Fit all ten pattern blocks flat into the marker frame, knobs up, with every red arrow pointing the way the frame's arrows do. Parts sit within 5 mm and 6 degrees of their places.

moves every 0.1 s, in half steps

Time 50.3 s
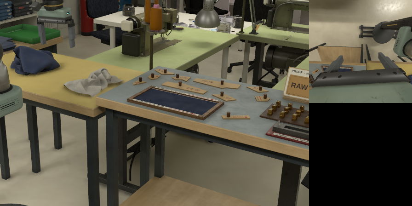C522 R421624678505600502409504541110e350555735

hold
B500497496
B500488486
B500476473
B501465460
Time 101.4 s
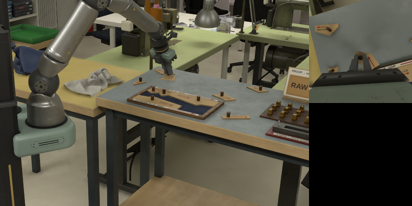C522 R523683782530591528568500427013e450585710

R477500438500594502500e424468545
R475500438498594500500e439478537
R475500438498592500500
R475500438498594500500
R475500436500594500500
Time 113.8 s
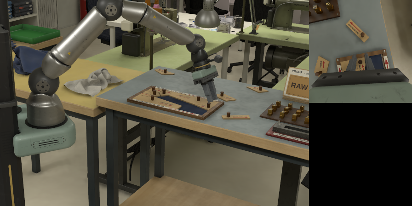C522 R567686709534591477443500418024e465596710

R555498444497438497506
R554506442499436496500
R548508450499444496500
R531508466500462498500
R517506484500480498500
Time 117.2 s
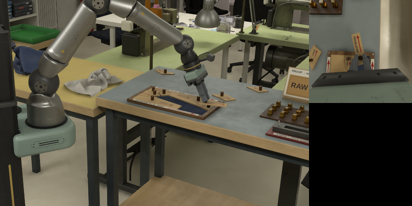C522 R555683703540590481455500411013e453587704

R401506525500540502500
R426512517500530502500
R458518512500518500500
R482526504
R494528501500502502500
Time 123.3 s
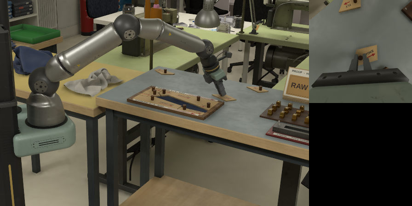C522 R581695752540590517539500408013e480613705

hold
R500488500
R498468500
R485454495500498500500
R463450492500496500500
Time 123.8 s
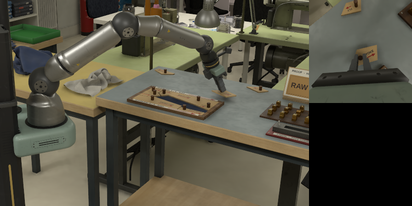C522 R580689752540590517540500408013e478610704

R433458487500492500500
R401474480500490502500
R379490475500488502500
R370498473500486500500
R366500474500486500500
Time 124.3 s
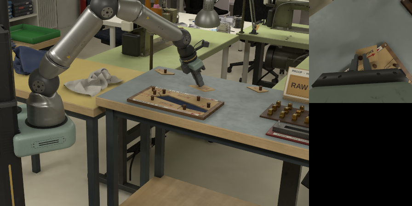C522 R553683747539590521549499413013e458590696

R366500472500486502500e408446466
R377504476500486502500e413456471
R392506478500488502500e424466483
R419512486499492502500e446478490
R453520491e476492495
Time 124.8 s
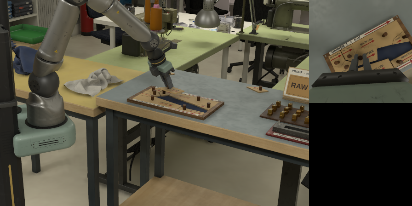C522 R522684741536590525558499418013e436579691

R481524496500498502500e501500498
R496526499
R500524500
R500518500
R500510498
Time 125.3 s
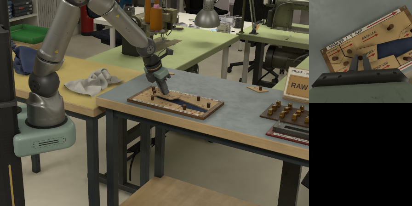C522 R519690740535590525559500419013e438579691

hold
hold
hold
R500500502500498498500
R502502501
R502504500
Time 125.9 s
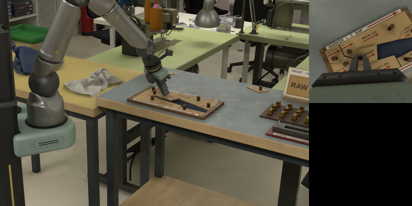C522 R519691741536590526559499419013e439580691

R500506500
R498508500
R500506500
R498504500
hold
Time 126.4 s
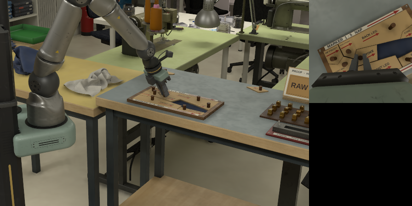C522 R519693741536590526559499419013e440580691

R497502503
hold
hold
hold
R500500500500500500511
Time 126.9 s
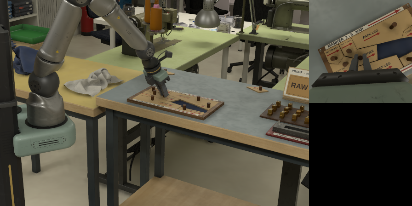C522 R519693741536590526559499419013e440580692

hold
hold
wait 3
R500486500
R500470500
R500460508500496500500
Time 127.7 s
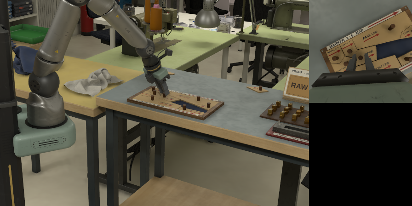C522 R519690741536590526559499419024e437579691

R499464523500490500500
R501476555500478500500
R502488588500464500506
R504496614500454500500
R504498629500448500500
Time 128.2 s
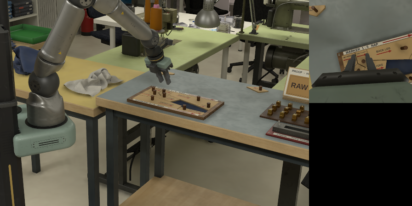C522 R519684759528590534578499438030e444582691

R503500635500446500500
R501500635500444502500
R501502635500444502500
R503506635502446500500e591580553
R501508635502446500500e584588567
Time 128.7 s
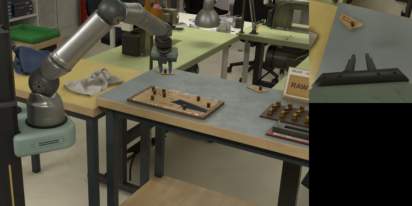C522 R521684797506590543599500486030e470600701

R502508629500446500500e571592584
R503510616500452500500
R502512596502462500500
R502508561501476498500
R502504533501488498500
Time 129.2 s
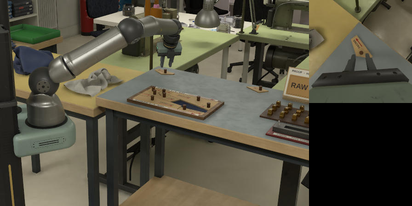C522 R521687825489590542597500526030e483621723

R501500512
R501502504500498500500
hold
hold
R500512502
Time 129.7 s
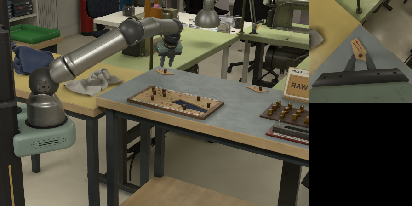C522 R521688827488590542596500528030e483623725

R499524504502502500500
R499532506
R499528504500500500494
R499522504
R499512502
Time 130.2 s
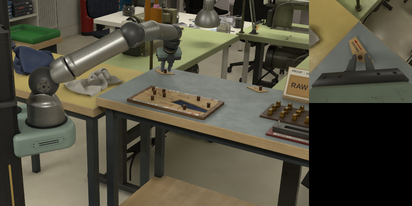C522 R521695828488590542596500528024e484625726

hold
hold
hold
R500500500500500500476
hold
hold
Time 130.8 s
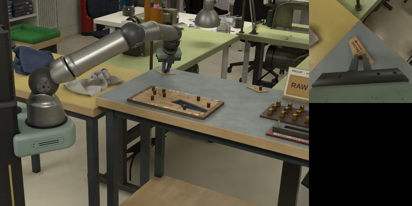C522 R521695828488590542596500528013e484625726

hold
R500488500500502500500
R500468498
R503454487500510500500
R509450467500524500500
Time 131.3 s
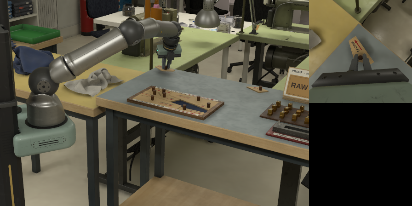C522 R522689827490590543597499524013e483622724

R513458443500542502500
R520474417500560502500e459422432
R526490399500574500500e444412435
R528496393500580500500
R528500391498582500500
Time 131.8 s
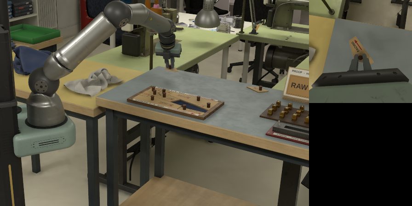C522 R526683807512590543596500474013e469600710

R527500389498582500500
R526500391500582500500
R527500389500582500500
R527500389500582500500
R527498389498582500500
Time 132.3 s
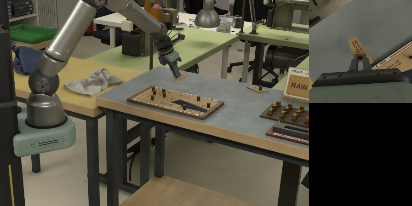C522 R534683773540590519543500410013e449585713

R525500389499582502500
R526500391498582500500e487496515
R525502389498582500500
R525502389500584500500
R526500391500582500500
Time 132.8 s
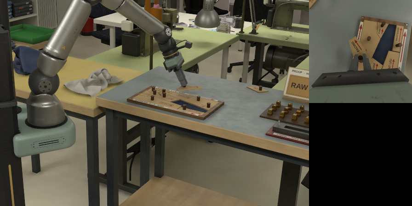C522 R540683742541590486466500406013e446584717

R526500391498582500500
R523504396498576500500
R520506411500566500500
R513510435500550500500
R508518463498530500500
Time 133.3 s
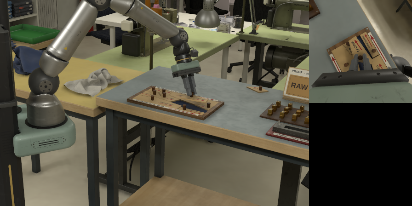C522 R545684717523590463416500446013e454589719

R504522483498512500500
R501526496
R500524500
R498518500
R500510500
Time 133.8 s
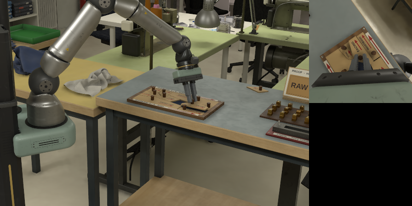C522 R546690715521590461413499451013e457592720

hold
hold
hold
R500502500501502498500
R500504500500504498500
R500504500
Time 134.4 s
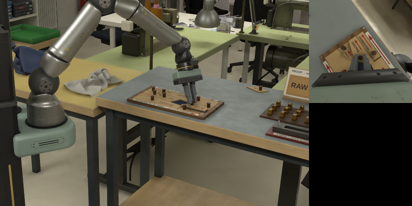C522 R546691714521590461412500452013e458592721

R500506500
R500506500
R500506500
R502504500
R501504498
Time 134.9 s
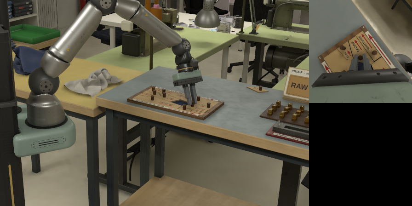C522 R546693714521590461412500452013e458593721

hold
R501502498
hold
hold
R500500500500500500511
hold
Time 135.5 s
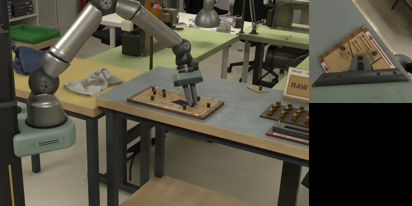C522 R546693714521590461412500452024e459593721

hold
hold
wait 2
R500484500
R502470501502500500500
R507462504505504503500
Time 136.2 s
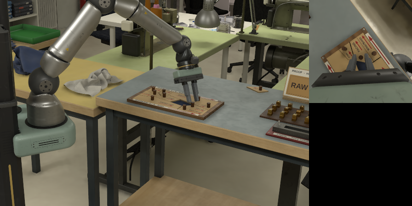C522 R547689714521590462412500453024e457592720

R517466512510512506500
R540478530523528509500
R561492551536542512506e576562482
R581502565548554513500
R592504575556562511500
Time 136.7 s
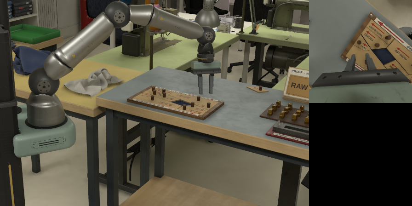C522 R562685727502599488401501488030e472604716

R597502580561564504500
R597500580561566496500
R597496580560566486500
R599498579558566478500
R603498578555566473500
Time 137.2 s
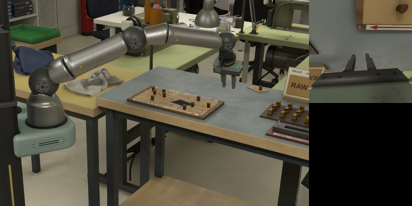C522 R589684748521590538412501548030e487626712

R607500578552566467500
R607504579548568460500
R602504575541566455500
R589508565531560456500
R574510554523550460500
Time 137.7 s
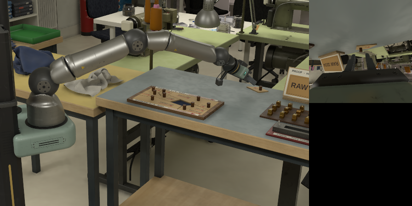C522 R616686767573557538454500589030e488630720

R548506536514534472500
R523504519507518484500
R508500508502508491500
hold
hold
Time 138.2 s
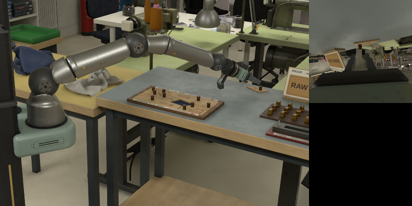C522 R621686770583547531465500594030e488636728

hold
R507510503
R514518505
R520526508
R521524509
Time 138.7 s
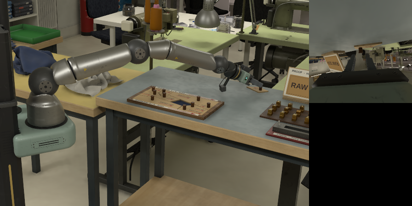C522 R624690771583547531465500594030e490643730

R518524508
R514518505500500500494
R509510502
R503506503
hold
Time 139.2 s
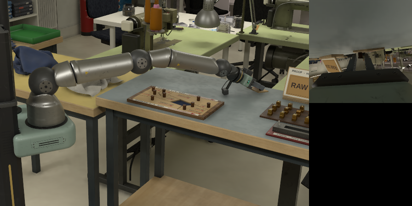C522 R627694773583547531465500594024e492654731

hold
hold
hold
R502500500500500500476
hold
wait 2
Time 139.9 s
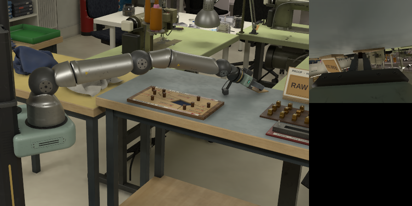C522 R627694773583547531465500594013e492655731

R498490499
R494470499500498500500
R482454494500490500500
R465450490500476500500
R444460489500462500500
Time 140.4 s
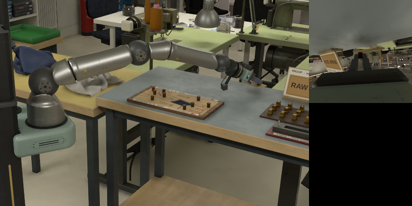C522 R623686771580547538457500590013e491641725

R426476493500452502500e497428384
R418486493500448502500e496454386
R405496490500438500500e496478386
R385504482500424500500
R380512477502422500500
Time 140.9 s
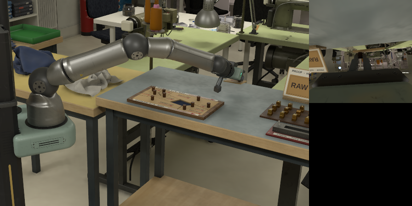C522 R598683769549547573417501556013e489629694

R388526479502428501500
R416536485500446502500
R452540489500468502500
R478536495500484502500
R493528497
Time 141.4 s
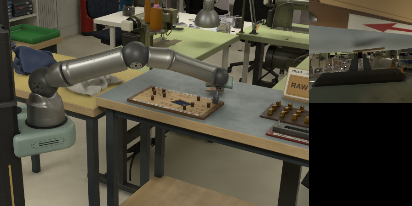C522 R579691765515546587401500517013e490634685

R498518499
R500514500
R500510500
R500504500
R500502500500500500511
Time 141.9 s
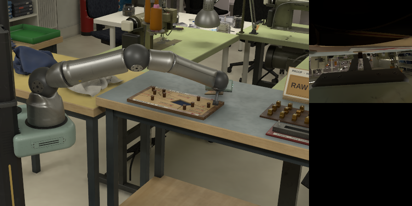C522 R579694765515546587401500517013e490636685

hold
hold
hold
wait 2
R500480500498500500500
R500462500496498501500
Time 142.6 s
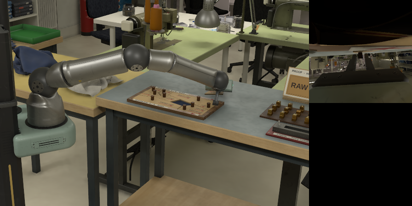C522 R579692765515547587401500517024e490635685

R496454499484490502500
R492460500470484503500
R480472501451474501500
R470490497436466499506
R461502493427462495500
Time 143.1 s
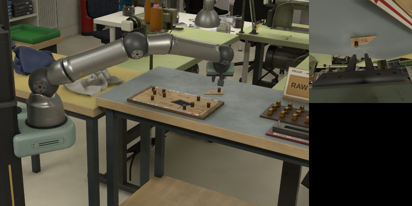C522 R575684765499575567400501497030e489629702

R456504488424460491500
R464508486422458483500
R482512486425458477500
R506512490428460472500
R526510498431460469500
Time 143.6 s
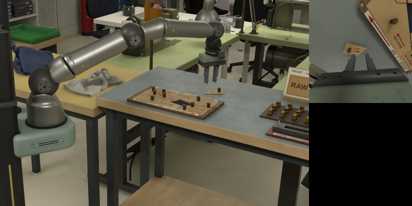C522 R569685762501600501409502459030e484626727

R537512508439462467500
R538508514449468469500
R534508515468480479500
R528508514483490488500
R515506505
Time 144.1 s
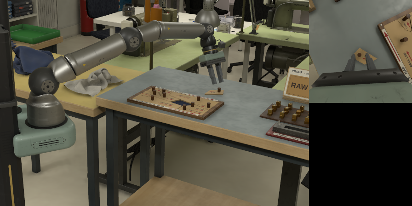C522 R578687765527590466421500439030e482635743

R503504503498498499500
hold
R500502500
R500502500
R501512498
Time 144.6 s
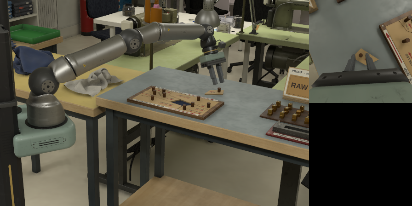C522 R578688765527590465422500438030e482636744

R503526495
R505532495
R505528495500500500494
R503520497
R501512498
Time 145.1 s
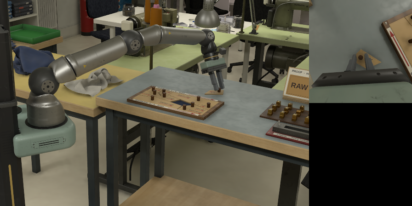C522 R579694764527590465422500438024e482637743

hold
hold
hold
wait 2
R500500500500498500476
hold
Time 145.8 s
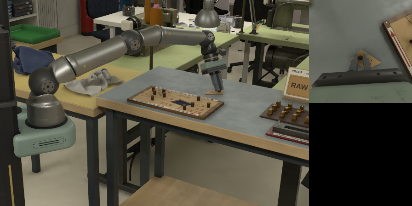C522 R579695764528590466422500437013e482637743

hold
hold
R498490500
R496470499
R490454494500490500500
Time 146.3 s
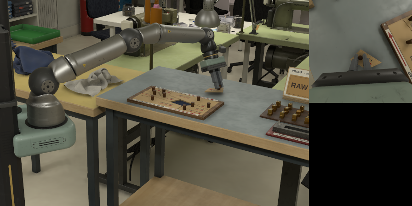C522 R579692764528590466422500437013e482635743

R485448487500476500500e476412467
R477456479502462500500e465388449
R469476472502448501500
R462490468500440502500
R454496462500432500500
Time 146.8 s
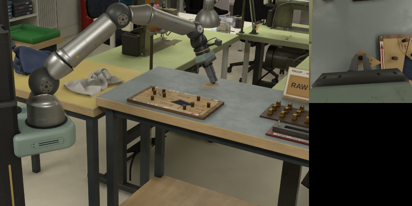C522 R571683757540590482459500409013e471608729

R445500458500422500500
R442500456500416500500
R442502456500416502500
R442502456499416502500
R442504456498416500500e483488375
